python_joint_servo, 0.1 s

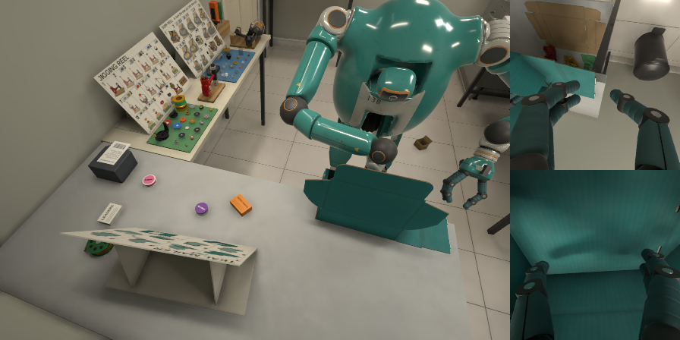R joints 66 25 -60 90 50 -90 -19, 482 -15 819, 21 2 -98, 0 100 2, 126, tips 0 -78 144, 12 75 147, -12 75 146. L joints -5 57 -13 139 29 -61 -39, 361 275 835, 62 -19 -76, 3 98 -21, 43, tips 0 31 145, 12 -30 147, -12 -29 147. Torso joints 480. Base. Camera 1007 -166 1580, -60 -23 -77, -32 95 -4
right.servo_j([1.156, 0.439, -1.042, 1.578, 0.877, -1.579, -0.338])
right.gripper.move(0.126)
right.move_thumb(0.000, -0.078, 0.144)
right.move_index(0.012, 0.075, 0.147)
right.move_middle(-0.012, 0.075, 0.146)
left.servo_j([-0.083, 1.002, -0.227, 2.421, 0.499, -1.069, -0.677])
left.gripper.move(0.043)
left.move_thumb(0.000, 0.031, 0.145)
left.move_index(0.012, -0.030, 0.147)
left.move_middle(-0.012, -0.029, 0.147)
torso.move(0.480)
base.move(0.000, 0.000, 0.000)

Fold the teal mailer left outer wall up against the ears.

right.servo_j([1.178, 0.431, -1.012, 1.600, 0.910, -1.609, -0.321])
right.move_thumb(0.000, -0.075, 0.145)
right.move_index(0.012, 0.074, 0.147)
left.servo_j([-0.365, 0.799, -0.238, 2.368, 0.035, -0.759, -0.689])
left.gripper.move(0.044)
left.move_middle(-0.012, -0.030, 0.147)
